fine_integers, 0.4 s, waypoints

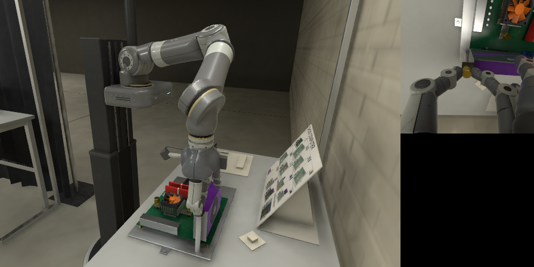R 510 -432 170, 0 6 -100, -7 100 6, 13, tips 0 -20 176, 30 95 176, 0 16 178, -30 103 174. Base. Camera 674 -950 566, -29 89 -34, 95 32 3
50959,-43228,17014,1041,-31360,-941,1259,0,-1984,17596,3034,9461,17611,0,1604,17800,-3034,10268,17368,0,0,0

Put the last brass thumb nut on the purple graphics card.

50882,-43131,17142,2480,-31255,-942,1915,0,-2395,17632,3034,9458,17610,0,1959,17833,-3034,10168,17368,-2,-3,1
